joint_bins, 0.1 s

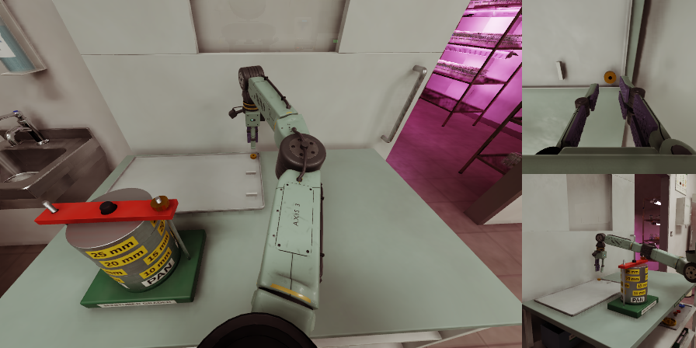R joints 23 102 -82 43 91 -100 109, 920 -4 95, 8 1 -100, 100 4 8, 34. Torso joints 609. Base. Head -3 40. Camera 241 -4 488, 76 -4 -64, -5 -100 0

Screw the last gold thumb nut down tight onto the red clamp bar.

125 127 127 121 127 127 125 72 128 128 128 128 128 128
